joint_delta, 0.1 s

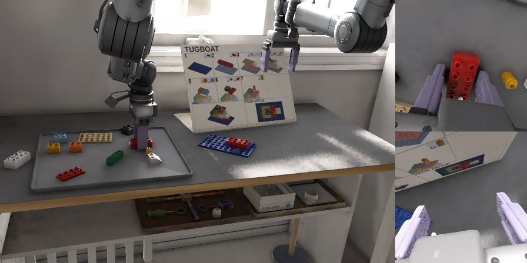R joints 9 0 0 92 0 -101 0, 486 -246 210, 0 0 -100, 0 -100 0, 94. L joints -1 14 -11 75 -36 -67 -41, 371 244 22, 0 0 -100, -100 -5 0, 44. Torso joints 679. Base. Camera -666 417 486, 88 -30 -38, -30 -95 6

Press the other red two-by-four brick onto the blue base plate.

L500500500500500500500460 B500500500
